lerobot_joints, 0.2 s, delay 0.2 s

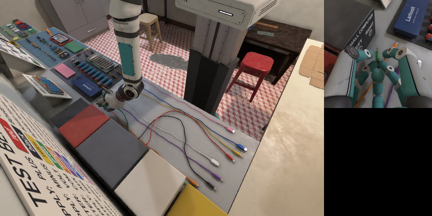R joints 3 80 94 60 -45 137, 602 -178 47, 41 -63 -66, -78 13 -61, 23, tips 0 -29 146, 28 -9 147, 5 7 147, 12 -17 93, -7 -3 146. Torso joints 940. Base. Camera 717 393 669, -40 -44 -80, -72 70 -3
{"j1.pos": 2.6, "j2.pos": 79.8, "j3.pos": 93.8, "j4.pos": 59.6, "j5.pos": -45.2, "j6.pos": 136.8, "grip.pos": 15, "thumb_x.pos": 0.0, "thumb_y.pos": -28.8, "thumb_z.pos": 146.4, "index_x.pos": 27.8, "index_y.pos": -8.9, "index_z.pos": 147.0, "middle_x.pos": 5.3, "middle_y.pos": 6.7, "middle_z.pos": 146.7, "ring_x.pos": 12.4, "ring_y.pos": -17.3, "ring_z.pos": 93.0, "little_x.pos": -7.2, "little_y.pos": -3.0, "little_z.pos": 146.2, "t1.pos": 940.0, "forward.pos": 0.0, "left.pos": 0.0, "turn_left.pos": 0.0}

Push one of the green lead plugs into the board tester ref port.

{"j1.pos": 4.3, "j2.pos": 77.9, "j3.pos": 105.0, "j4.pos": 34.8, "j5.pos": -53.0, "j6.pos": 146.5, "grip.pos": 14, "thumb_x.pos": 0.0, "thumb_y.pos": -28.8, "thumb_z.pos": 146.3, "index_x.pos": 28.1, "index_y.pos": -9.0, "index_z.pos": 147.4, "middle_x.pos": 3.4, "middle_y.pos": 4.9, "middle_z.pos": 145.0, "ring_x.pos": 12.3, "ring_y.pos": -17.3, "ring_z.pos": 93.2, "little_x.pos": -5.5, "little_y.pos": -2.2, "little_z.pos": 145.2, "t1.pos": 940.0, "forward.pos": 0.0, "left.pos": 0.0, "turn_left.pos": 0.0}
